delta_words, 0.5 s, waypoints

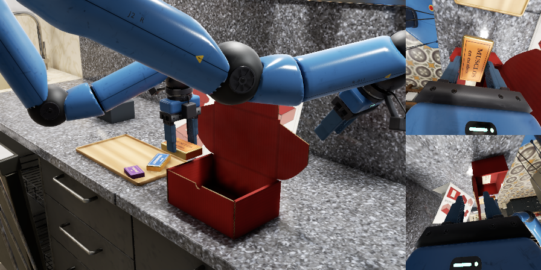R 261 317 906, -40 79 47, -75 1 -66, 45. L -56 432 1122, 3 100 0, 76 -2 65, 57. Base. Camera 576, 0 34 94, 100 0 0

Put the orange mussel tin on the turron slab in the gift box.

R right 0 L right 117 down 8 near 108 ccw 2 tipleft 1 close 9 B500500500
